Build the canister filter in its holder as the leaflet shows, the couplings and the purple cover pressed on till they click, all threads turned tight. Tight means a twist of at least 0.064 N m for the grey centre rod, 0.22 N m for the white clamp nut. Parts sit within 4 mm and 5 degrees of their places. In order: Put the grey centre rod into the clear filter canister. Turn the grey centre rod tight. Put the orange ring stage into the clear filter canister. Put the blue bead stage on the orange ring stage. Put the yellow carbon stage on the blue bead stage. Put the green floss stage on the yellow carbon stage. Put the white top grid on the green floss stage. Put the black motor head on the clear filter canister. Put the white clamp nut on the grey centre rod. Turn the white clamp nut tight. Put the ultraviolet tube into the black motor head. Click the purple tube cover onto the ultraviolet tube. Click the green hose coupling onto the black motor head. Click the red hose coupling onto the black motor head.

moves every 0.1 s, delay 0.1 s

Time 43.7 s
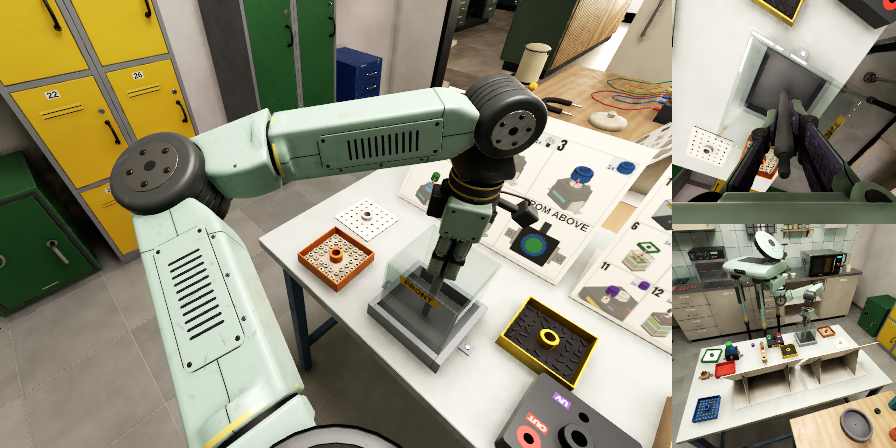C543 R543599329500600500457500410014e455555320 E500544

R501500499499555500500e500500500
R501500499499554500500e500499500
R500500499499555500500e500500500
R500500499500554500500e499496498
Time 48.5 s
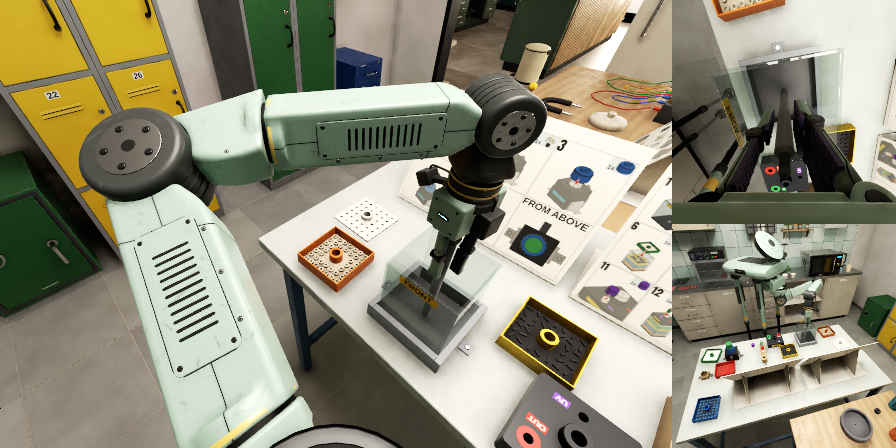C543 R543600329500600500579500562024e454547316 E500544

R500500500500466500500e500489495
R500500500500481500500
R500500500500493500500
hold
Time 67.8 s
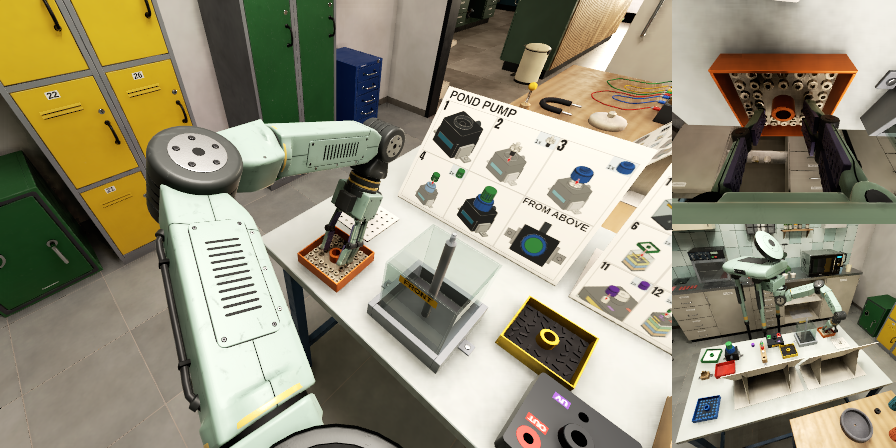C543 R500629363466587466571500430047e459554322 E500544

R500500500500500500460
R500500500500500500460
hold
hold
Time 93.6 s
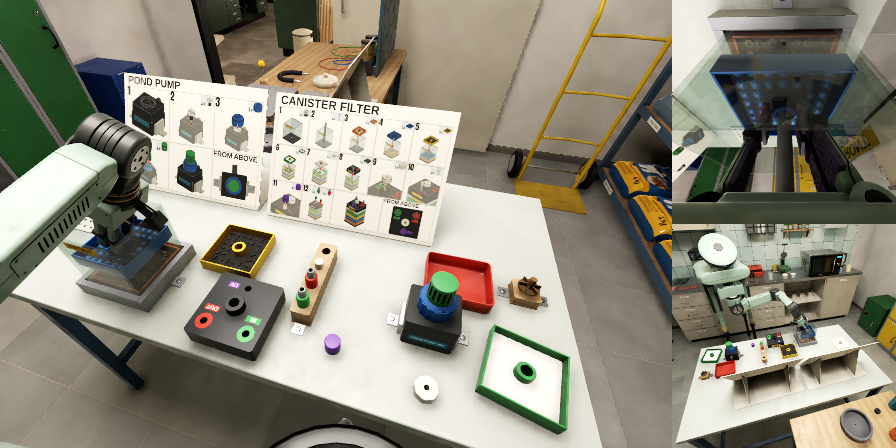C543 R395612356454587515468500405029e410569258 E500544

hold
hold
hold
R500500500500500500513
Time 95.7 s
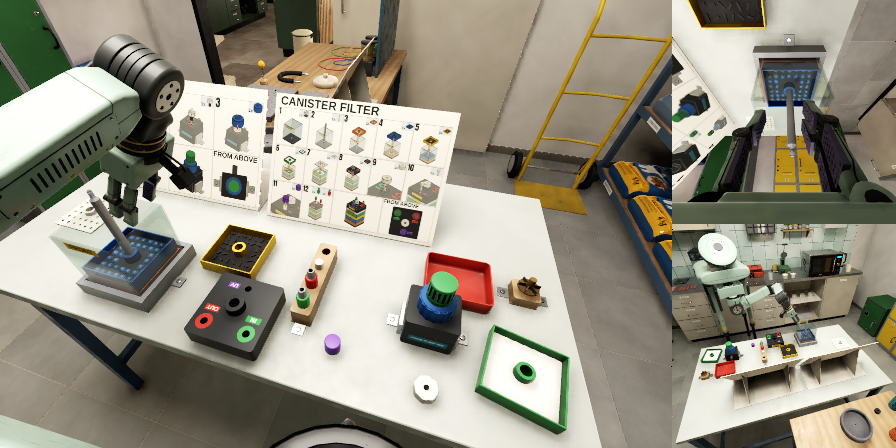C543 R420588355454587515469500405048e416550265 E500544

R547532523
R543536522
R538541519500500499500
R531545515e506522529
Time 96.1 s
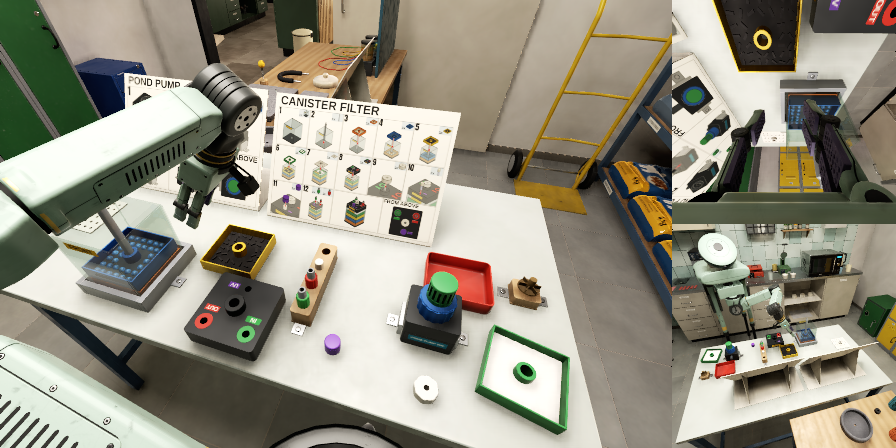C543 R439602364453587515469500405048e420555281 E500544

R519543509e503524520
R510539505
R503528501
R500519500
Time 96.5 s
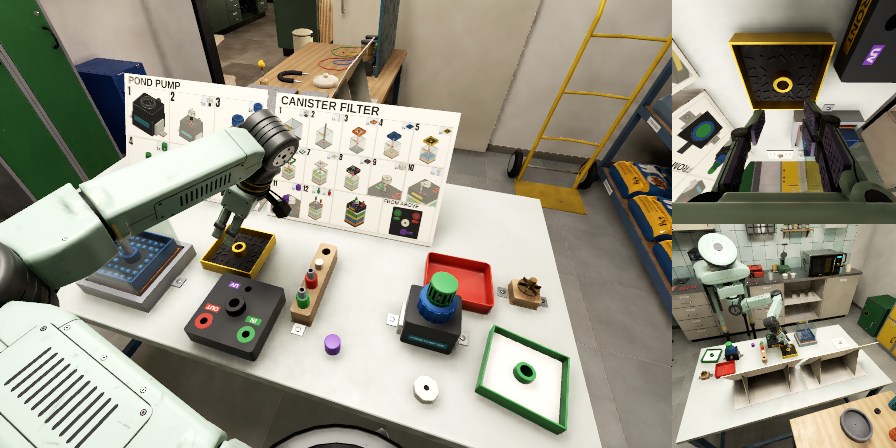C543 R446617368454587514470499405048e420562286 E500544

R500512500
R500507500
hold
hold
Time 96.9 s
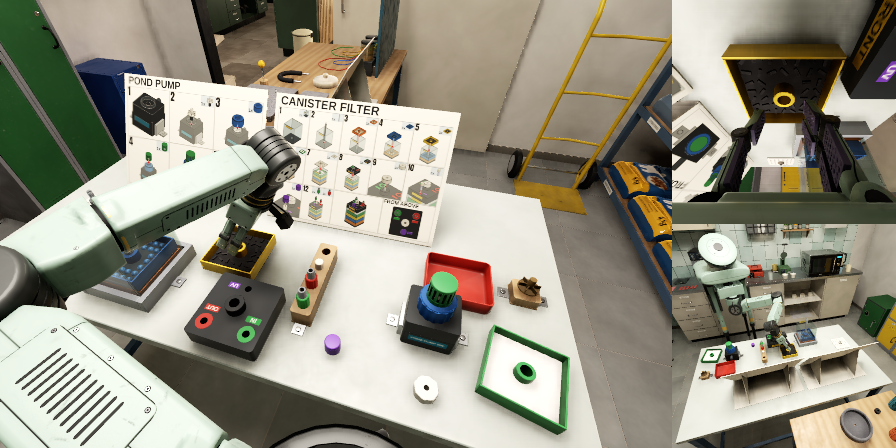C543 R446623368454588515469500405048e420564287 E500544

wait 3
R499502500
R499505500
R499506500
R500506500
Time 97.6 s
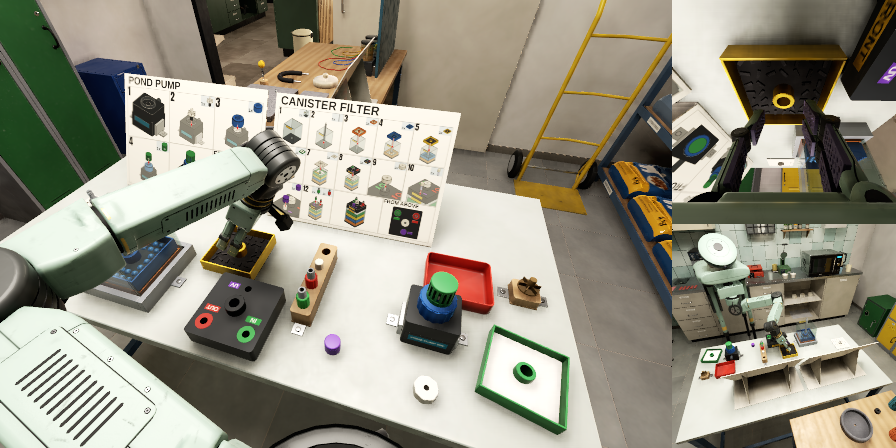C543 R446624368454588515469500405048e420565286 E500544

R500506500
R500506500
R500506500
R500506500
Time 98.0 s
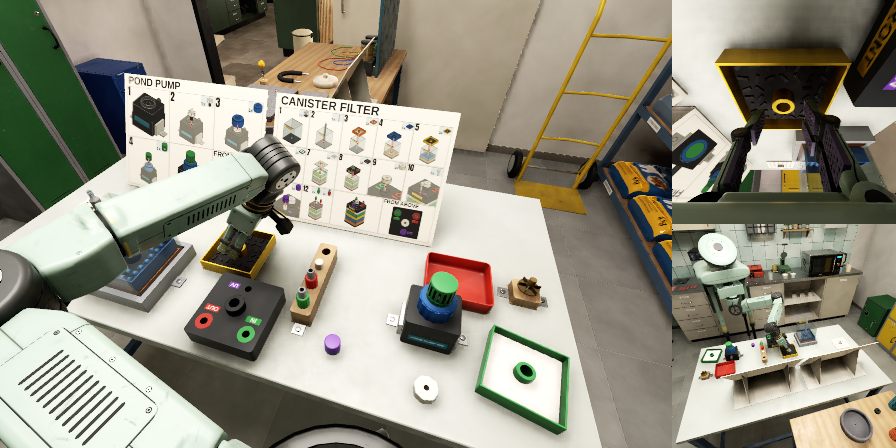C543 R446626368454588515469500405048e420566287 E500544

R500506500
R500506500
hold
hold
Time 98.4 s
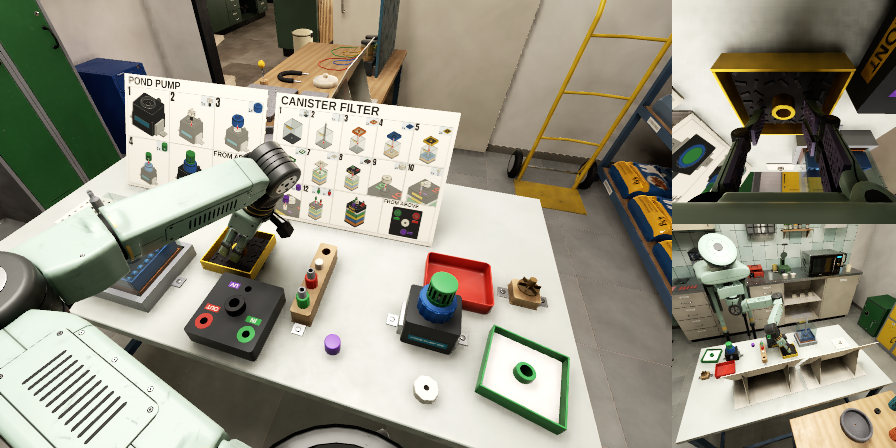C543 R446629368454588515469500405048e420567287 E500544

R500500500
hold
R500500500500499500460
R500500500500499500460
R500500500500500500460
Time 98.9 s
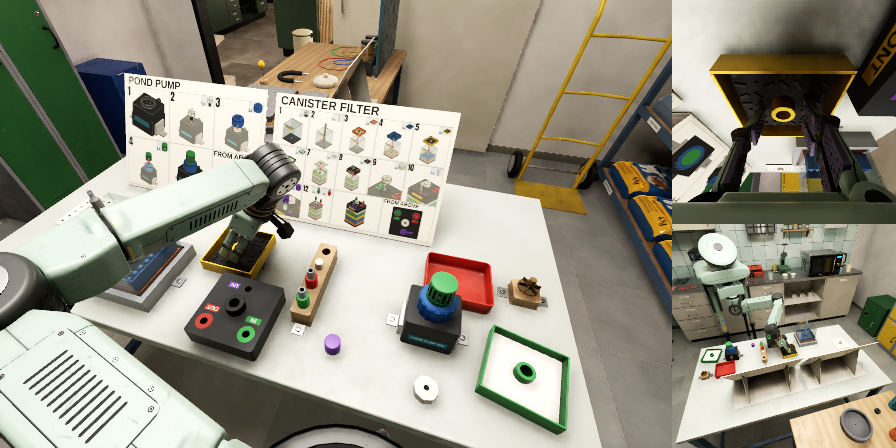C543 R446629368454588514470500405046e420567287 E500544

R500500500500500500460
R500500500500500500464
hold
hold
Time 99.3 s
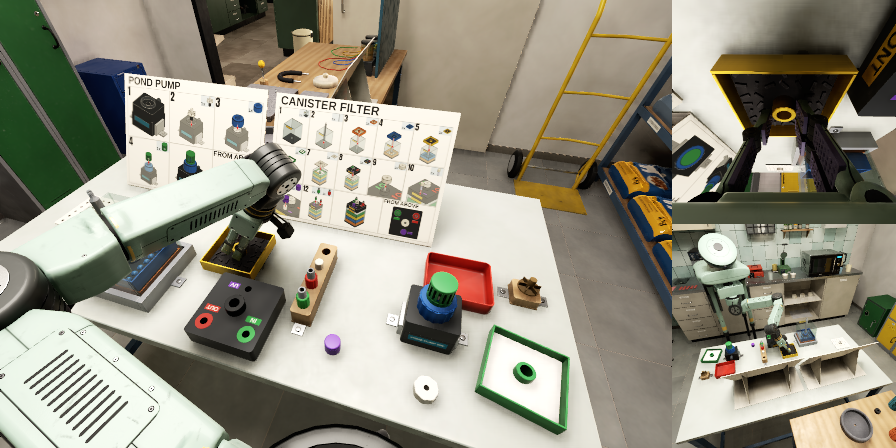C543 R446629368454588514470500405030e420567287 E500544

hold
hold
hold
R500491500
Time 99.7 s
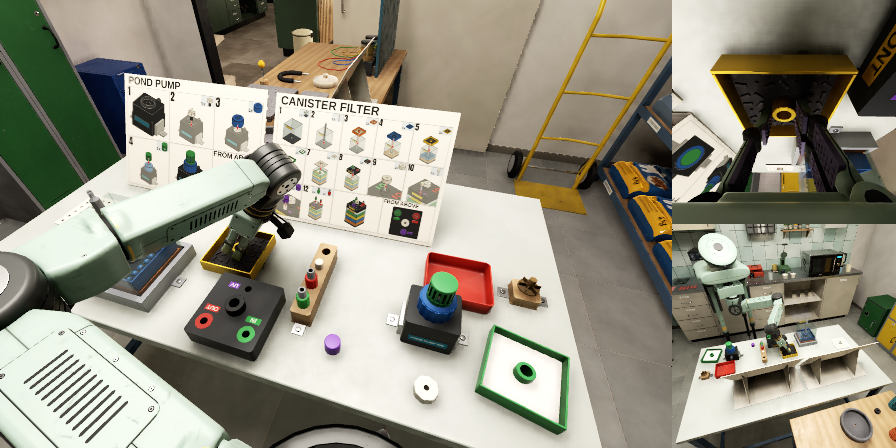C543 R446629368454588514470500405029e420567287 E500544

R500481500
R499467500
R498456500e502481496
R496446499e503477495
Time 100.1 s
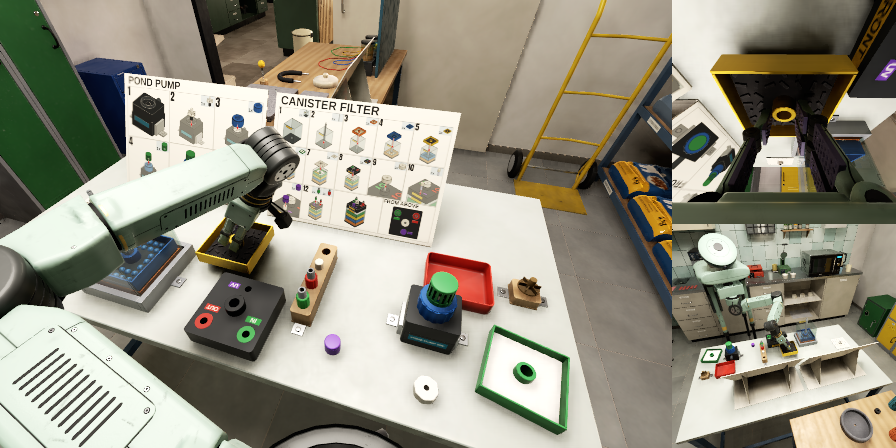C543 R445620368454588514470500405029e420563286 E500544

R493441498e504473493
R488438497e504472490
R483438496
R476443494
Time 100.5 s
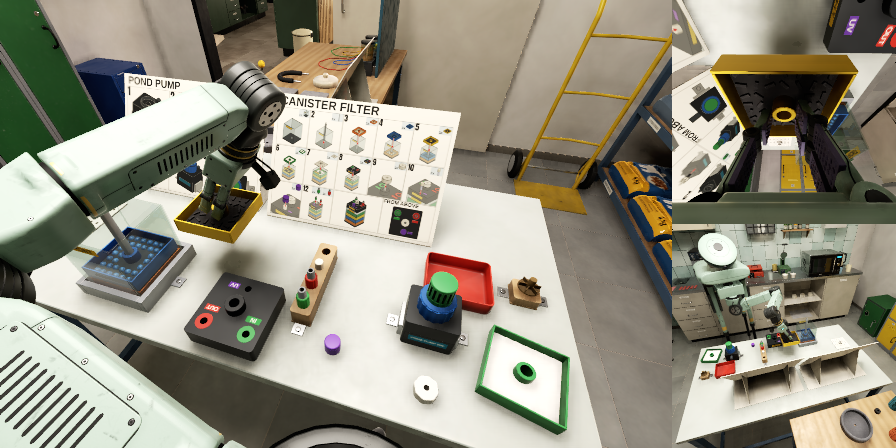C543 R442595367454588514470500405029e421553283 E500544

R471446493
R465449492
R460452491
R454459489
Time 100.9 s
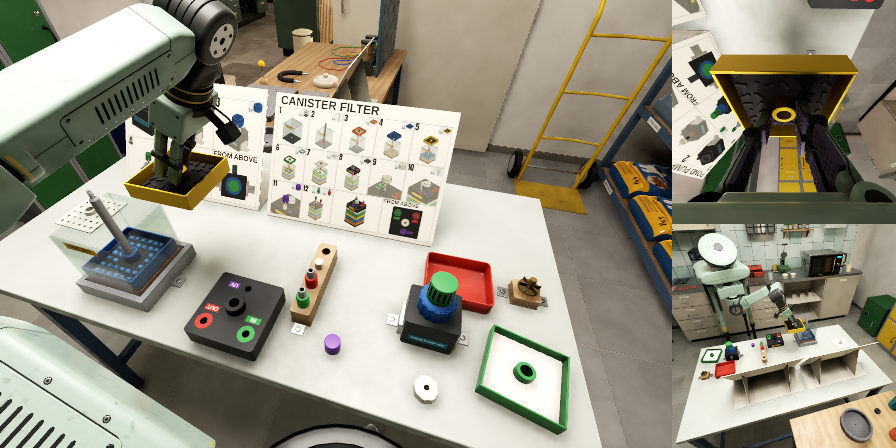C543 R429573364455588514470500405029e422543276 E500544

R449466488
R445479487
R443491487e492505482
R450505488e490512484
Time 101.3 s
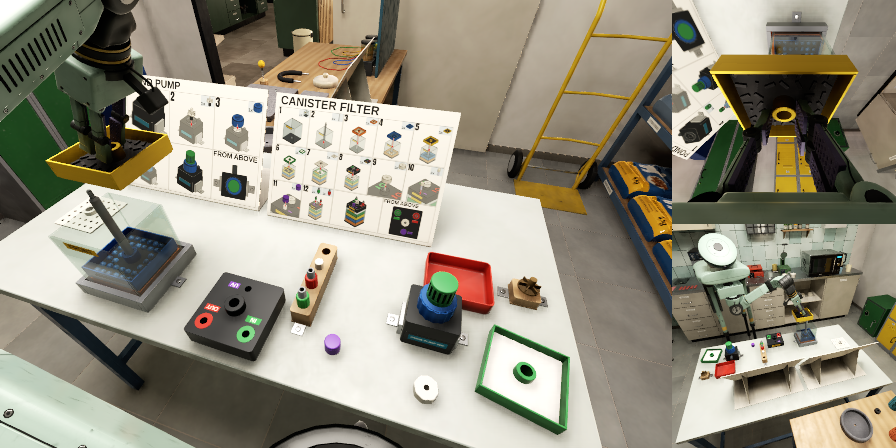C543 R405562359455588514470500405029e420540266 E500544

R462515491
R479519495
R493517498
R501511500
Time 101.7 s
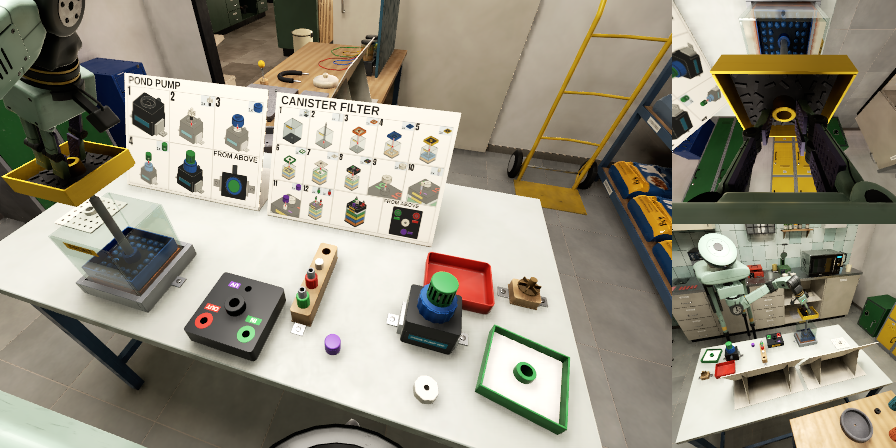C543 R394567356454588514470500405029e418544263 E500544

R501506500
hold
hold
hold
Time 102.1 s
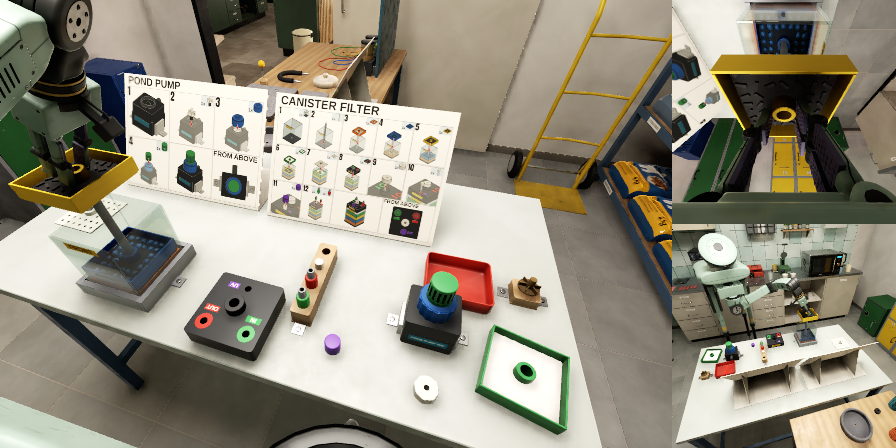C543 R395570356454588514470500405029e417546262 E500544

R500504500
R500509500
R500515500
R500518500
R501521499
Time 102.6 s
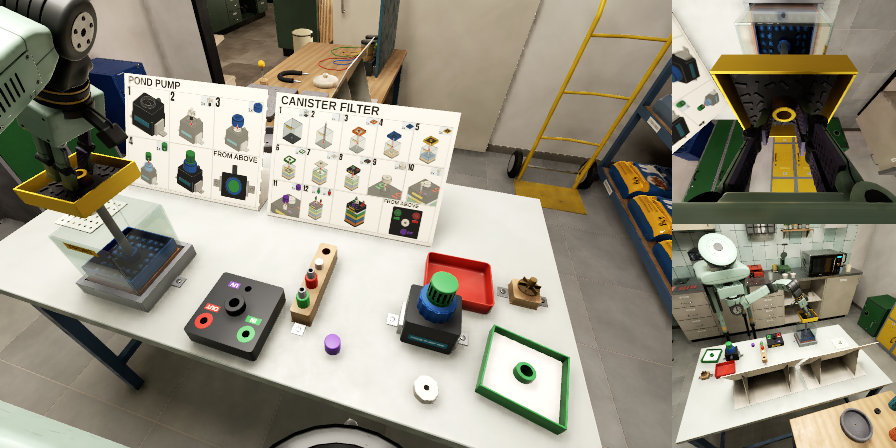C543 R395574356454588514470500405029e416548261 E500544

R500522500
R501524500
R500525500
R500522499
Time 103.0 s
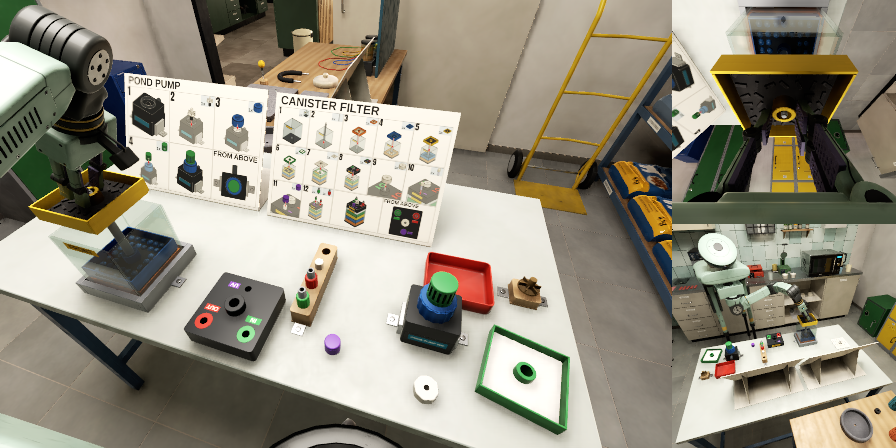C543 R395583356454588514470500405029e414552260 E500544

R500518499
R500513500
R500510500
R500506500
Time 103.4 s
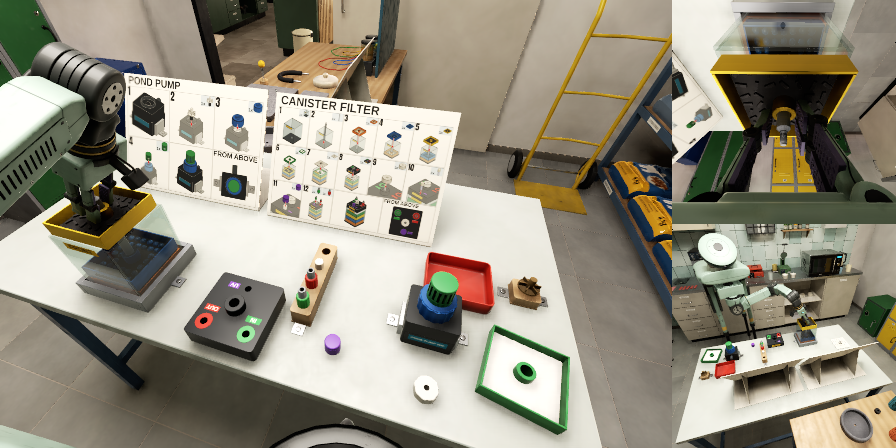C543 R395590356454588514470500405029e413555259 E500544

hold
hold
R501508500
R501517500
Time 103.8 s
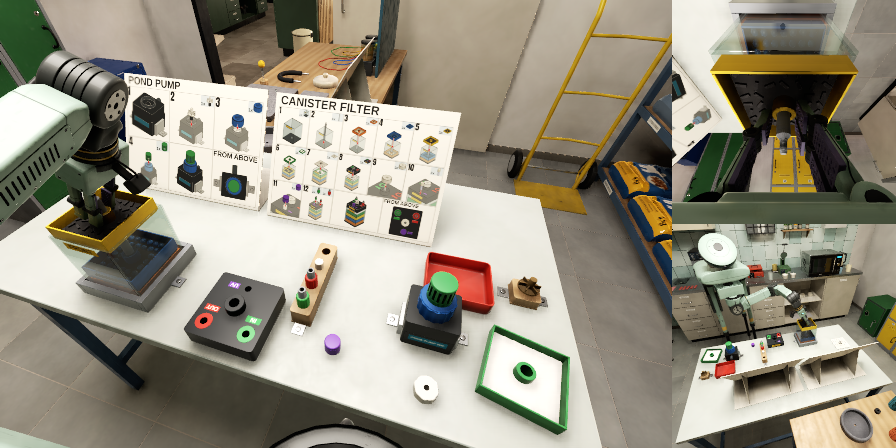C543 R395592356454588514470500405029e413556259 E500544

R500527500e496515499
R500532500e495520498
R500531500e496518498
R500525500
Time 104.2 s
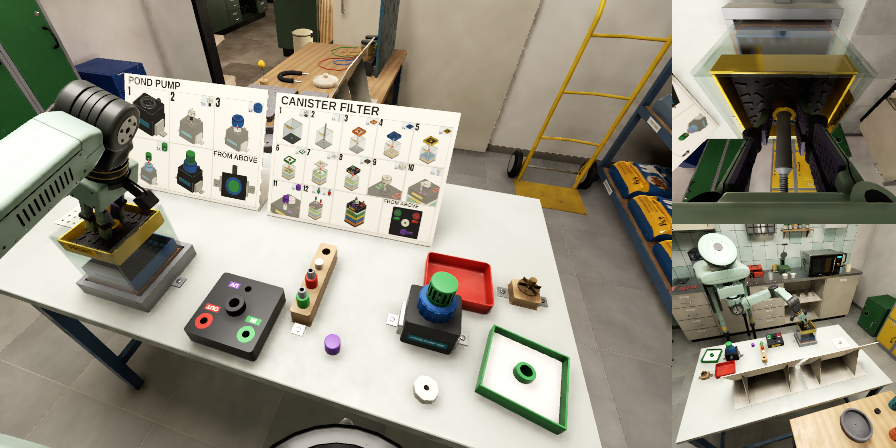C543 R395602356454588514470500405029e411562259 E500544

R500518499
R500512500
R500506500
hold
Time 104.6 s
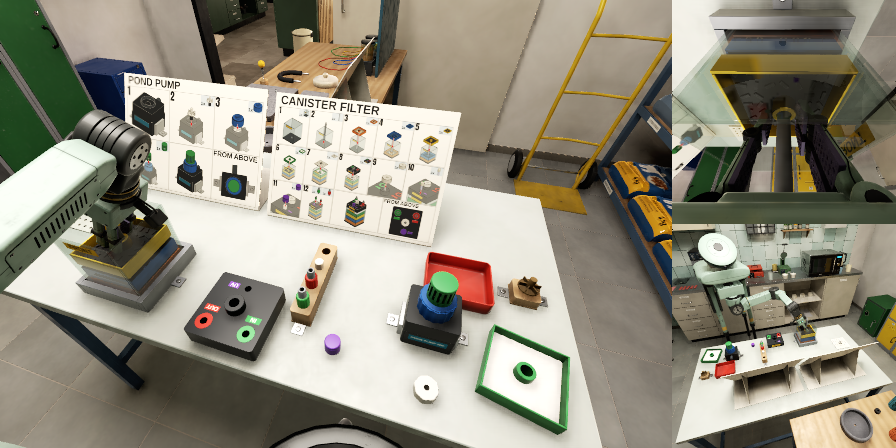C543 R395610356454588514470500405029e410565258 E500544

hold
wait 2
R500500500500500500513
hold
hold
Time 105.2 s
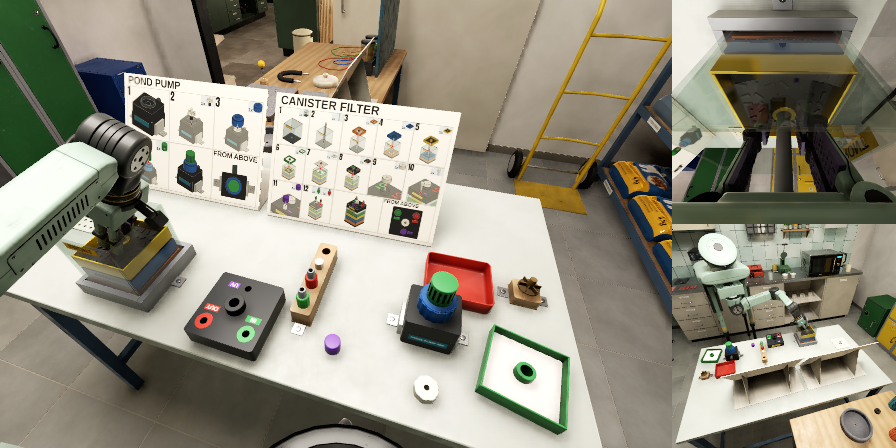C543 R395611356454588514470500405030e410566258 E500544

hold
hold
hold
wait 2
R504493499
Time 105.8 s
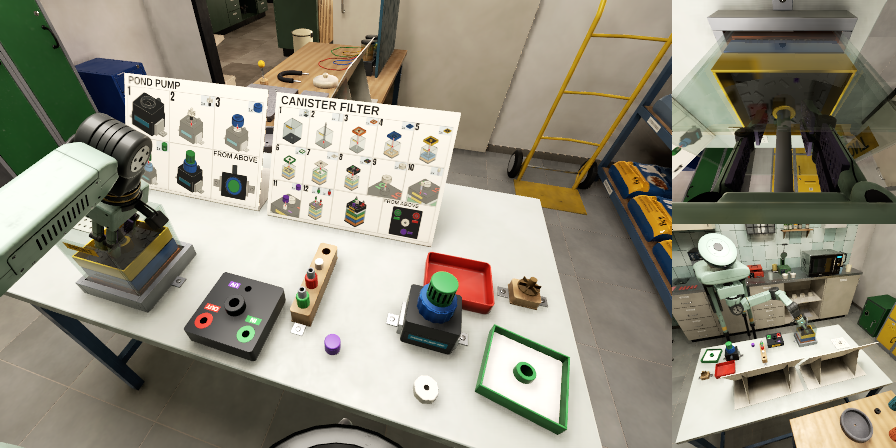C543 R395611356454588514470500405042e410566258 E500544

R509483497
R515472495
R518466494
R521461494
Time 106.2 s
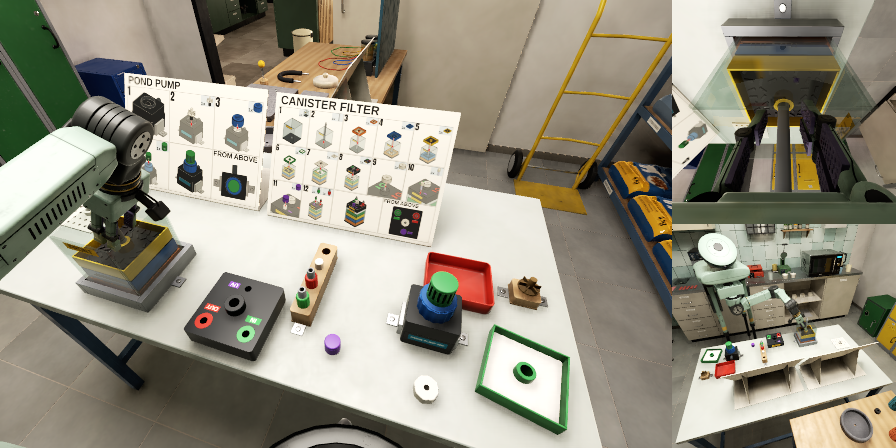C543 R400601354454588515470500405042e411560257 E500544

R522459493
R525460493
R529464494e506482504
R540475494500501500500e505487507
